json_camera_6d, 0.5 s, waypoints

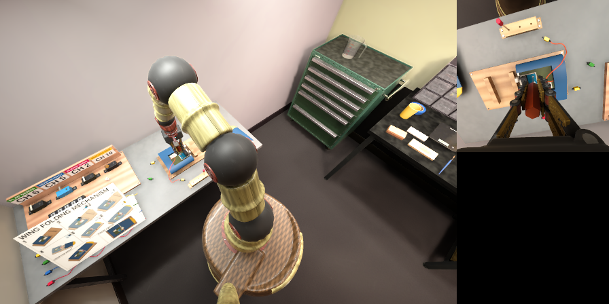R -282 -15 1057, 0 51 86, -89 39 -23, 21. Base. Camera 1046, 0 -53 -85
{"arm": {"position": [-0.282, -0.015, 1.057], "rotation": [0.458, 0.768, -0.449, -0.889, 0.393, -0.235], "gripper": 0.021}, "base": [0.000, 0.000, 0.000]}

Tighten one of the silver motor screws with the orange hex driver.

{"arm": {"position": [-0.279, -0.020, 1.059], "rotation": [1.000, 0.016, 0.023, -0.001, 0.858, -0.513], "gripper": 0.012}, "base": [0.000, 0.000, 0.000]}
